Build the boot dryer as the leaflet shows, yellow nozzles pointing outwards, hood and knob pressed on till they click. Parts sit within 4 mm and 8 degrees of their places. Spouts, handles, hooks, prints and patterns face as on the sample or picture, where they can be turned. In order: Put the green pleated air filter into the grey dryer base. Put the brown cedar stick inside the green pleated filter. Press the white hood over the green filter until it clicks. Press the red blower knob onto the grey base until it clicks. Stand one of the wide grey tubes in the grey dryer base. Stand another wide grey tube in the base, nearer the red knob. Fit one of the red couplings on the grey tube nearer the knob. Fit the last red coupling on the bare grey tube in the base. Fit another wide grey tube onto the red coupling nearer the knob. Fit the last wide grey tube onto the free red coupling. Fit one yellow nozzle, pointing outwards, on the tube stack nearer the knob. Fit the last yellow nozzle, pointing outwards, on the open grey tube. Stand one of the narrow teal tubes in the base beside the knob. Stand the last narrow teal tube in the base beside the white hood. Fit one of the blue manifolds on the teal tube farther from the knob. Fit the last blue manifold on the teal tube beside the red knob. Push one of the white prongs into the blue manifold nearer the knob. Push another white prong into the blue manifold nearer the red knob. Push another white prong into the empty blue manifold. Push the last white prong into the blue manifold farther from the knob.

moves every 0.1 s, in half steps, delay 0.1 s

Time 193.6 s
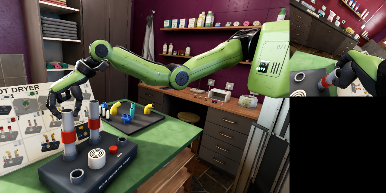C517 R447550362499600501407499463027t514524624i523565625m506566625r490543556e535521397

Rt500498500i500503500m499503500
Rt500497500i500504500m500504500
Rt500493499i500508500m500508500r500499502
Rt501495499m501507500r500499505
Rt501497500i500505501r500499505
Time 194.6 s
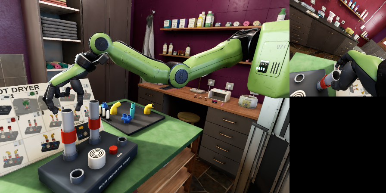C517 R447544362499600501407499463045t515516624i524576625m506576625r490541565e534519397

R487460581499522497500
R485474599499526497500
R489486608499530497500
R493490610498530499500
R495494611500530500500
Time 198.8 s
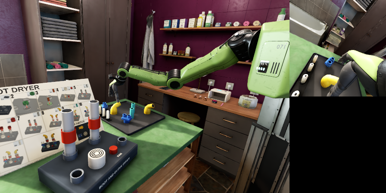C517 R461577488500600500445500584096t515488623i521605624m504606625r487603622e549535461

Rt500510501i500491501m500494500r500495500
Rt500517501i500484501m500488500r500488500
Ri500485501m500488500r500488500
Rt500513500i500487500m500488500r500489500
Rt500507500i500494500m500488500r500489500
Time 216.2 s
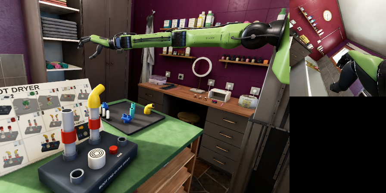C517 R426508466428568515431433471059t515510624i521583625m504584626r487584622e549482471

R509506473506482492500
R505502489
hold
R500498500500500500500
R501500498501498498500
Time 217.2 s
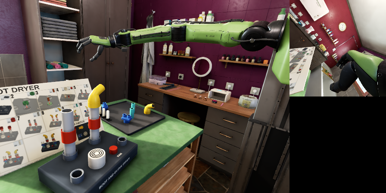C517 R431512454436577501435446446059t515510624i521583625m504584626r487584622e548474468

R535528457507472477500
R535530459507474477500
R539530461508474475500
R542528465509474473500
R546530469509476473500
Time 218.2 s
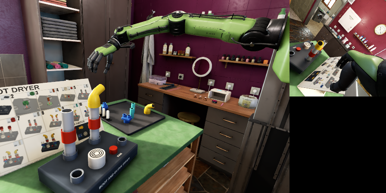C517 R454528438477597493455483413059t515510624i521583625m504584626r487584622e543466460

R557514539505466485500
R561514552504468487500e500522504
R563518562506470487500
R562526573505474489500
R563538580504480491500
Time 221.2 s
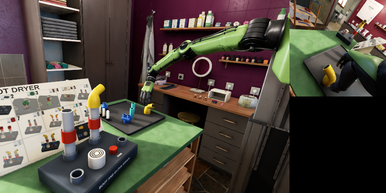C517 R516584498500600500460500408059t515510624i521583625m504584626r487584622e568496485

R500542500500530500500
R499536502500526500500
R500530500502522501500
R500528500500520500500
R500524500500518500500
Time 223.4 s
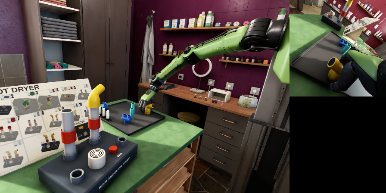C517 R516598499501600502428502431051t515511624i521577626m504578626r487578622e574503487

Rt500505501i500495500m500494500r500494500
Ri500494500m500494500r500494500
Rt500506501i500494500m500494500r500494500
Rt500501500i500494500m500494500r500494500
Ri500494500m500494500r500494500
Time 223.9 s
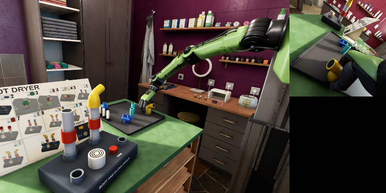C517 R516598499501600502428502431042t515512625i521569626m504568626r488569622e574503487

Ri500499500m500494500r500494500
Rm500494499r500494500
Rt500504500i500499499m500499499r500494500
Rt501516499i500490498m500497498
Rt502529496i500484496m500493497
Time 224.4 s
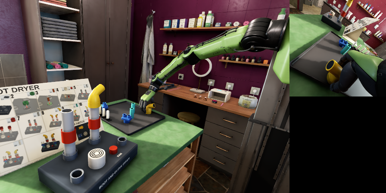C517 R515598498501600502428502431039t515510624i521566626m504562626r487560622e574503487

Rt503537492i499480493m500490496
hold
Rt503537491i499479492m501490496r500498500
R501508498
R498504499495498502500
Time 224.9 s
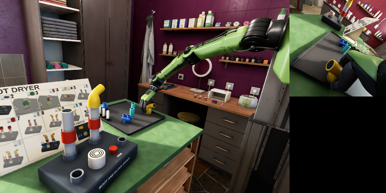C517 R516598499501600502428502431035t515512624i521564626m504561625r488557622e574503487

R496500498
R490498493
R485498486
R481500480499502502500
R482502482499506502500
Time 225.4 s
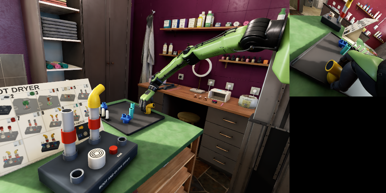C517 R514598498501600500428501431035t514513624i522564626m504561625r488556622e574503487

R488502488
hold
hold
hold
R500500500500500500500
hold
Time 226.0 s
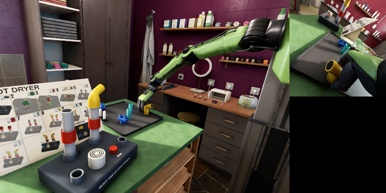C517 R511598495500600500426500433035t514513624i522564626m504561625r488556622e573503486

hold
Rt505537491
R500500500500500500500
hold
hold
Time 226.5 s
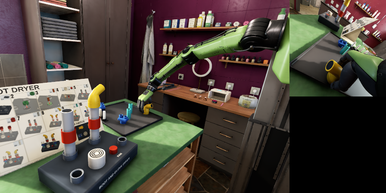C517 R511598495501600500426501433035t515513624i522564626m504561625r488556622e573502486

hold
R503502499t503526496i498484495m500493497
R504504500499498502500t501508500i499495499m500498500
R506506501t500499500i500501500m500501500r500501500
R506506501t500498500i501502500m500502500r500503500
R508508502t500496499i501503499m500503499r500504500
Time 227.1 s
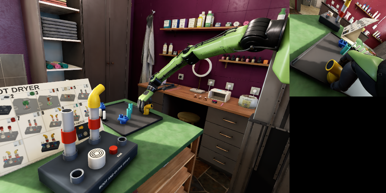C517 R512598495500600500427500432038t514512624i522567626m504563626r488556622e573503486

R510508503t501495499i500504499m500504499r500506500
R511510505t502489500i500516499m500519499r500517500
Ri499514499m500517499r500522500
R505506503t502493501i499509500m500512500
Rt500504501i499501500m500503500
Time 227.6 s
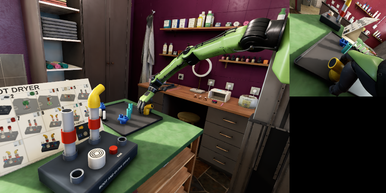C517 R513600496500600500427500432064t515503624i522582625m504581625r487577622e574503487

Rt500508501
R501498498t500509500
Rt500506500
R500500500500498500500i500496500m500496500r500496500
R501498498500496500500t499500500i500495500m500495500r500495500
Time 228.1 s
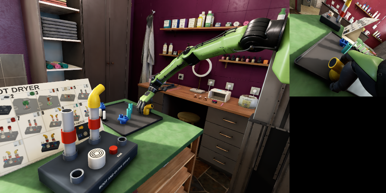C517 R513600496500600500427500432056t516511624i521582625m504582625r487582622e574504487

R502496496500494500500i500495500m500495500r500495500
R502496496i500495500m500495500r500495500
Ri500495500m500495500r500494500
Ri500495500m500495500r500494500
Ri500495500m500495500r500494500
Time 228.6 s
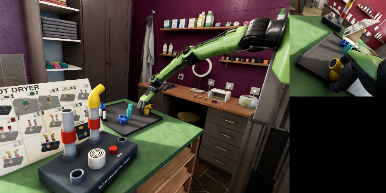C517 R514599496500600500429500430049t515510624i521573625m504574625r488573622e574503487

Ri500495500m500495500r500494500
Ri500495500m500495500r500494500
Ri500495500m500495500r500494500
Ri500501500m500495500r500494500
Rt501507500i500498500m500500499r500498500
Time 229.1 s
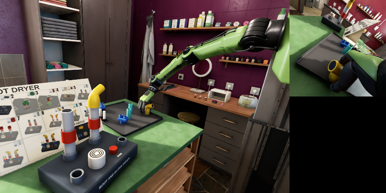C517 R514599495500600500429500430043t515510624i521568626m504567625r488564622e574503487

Rt501518499i500492498m500498499
Rt502529495i500485496m500495498
Rt503535492i499481494m500491497
hold
Rt503535491i499477493m501487496r500497500
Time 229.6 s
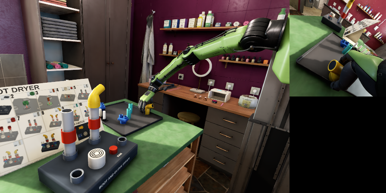C517 R514599496500600500429500430038t515514624i521568626m503567625r488563622e574503487

R500500500
R503502504
R510504507500498500500
R513504511
R515504514499498502500
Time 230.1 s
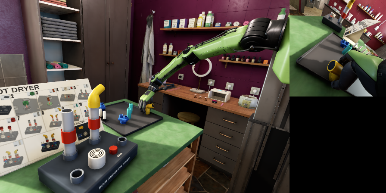C517 R514598496501600500429501429036t515516624i523567626m504567626r488560622e574503487

R517504515499498502500
R516504512
R513504509498498499500
hold
hold
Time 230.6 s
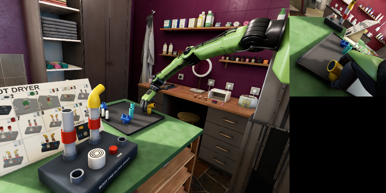C517 R517598499501600500431500428036t515516624i523567626m504567626r488560622e575504487

R505504503
Rt504532492i497477492m501487495
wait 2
R502504501t502520496i499486496m500492497
R502502501t500504500i501497500m500499500
Rt500499500i501501500m500501500r500501500
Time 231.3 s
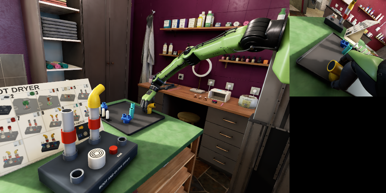C517 R517598499501600500431500428036t515516624i521568626m504567626r488560622e575504487

R503502504t500498500i501502500m500503500r500503500
R505498504500496500500t500497500i500503500m500503500r500505500
R505494504500494500500t500495499i500507499m500508499r500509500
R504488502500492500500t500489500i499517498m500515499r500518500
R502486501500490500500t500492500i499517498m500516499r500522500
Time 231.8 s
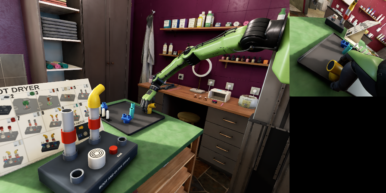C517 R518598500501600500432500426045t515512624i523573627m504572626r488565622e575503487

R500488500500490500500t500497500i499510499m500510499
R500490500500494500500t500502500i499501500m500504500
hold
hold
Rm500499500
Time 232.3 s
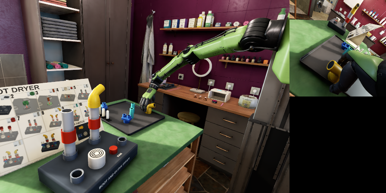C517 R518595500501600500437500422065t515507624i521587625m504587625r487587622e574502487

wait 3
Rt500506500i500494500m500495500r500496500
hold
Rt500506500i500494500m500495500r500495500
Rt500505500i500495500m500495500r500495500
Ri500495500m500495500r500495500
Rt500504500i500495500m500495500r500495500
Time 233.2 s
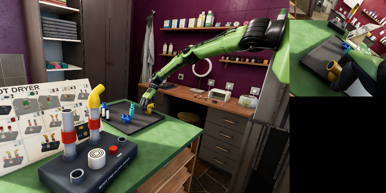C517 R518595500501600500437500422051t515514624i521579625m504580625r488581622e574502487

Rt500504500i500495500m500495500r500495500
Rt500504500i500495500m500495500r500494500
Rt500504500i500496500m500495500r500494500
Rt500504500i500496500m500495500r500494500
Rt501500500i500498500m500495500r500494500
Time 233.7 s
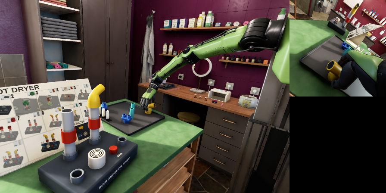C517 R518595500501600500437500422038t515519624i521572625m504572625r488573622e574502487

Ri501500500m500499500r500495500
Rt501506499i500497499
Rt500512498i500494499m500498499
Rt500515497i499492498m500496498
hold
Rt500514498i499491499m501495499r500499500
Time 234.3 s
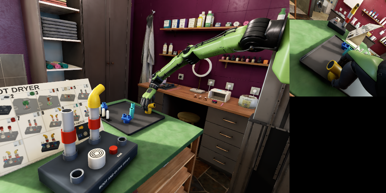C517 R518595500501600500437500422034t515521624i521571625m504570625r488566622e574502487

hold
hold
hold
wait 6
R498500495500498500500
R495498491500496500500
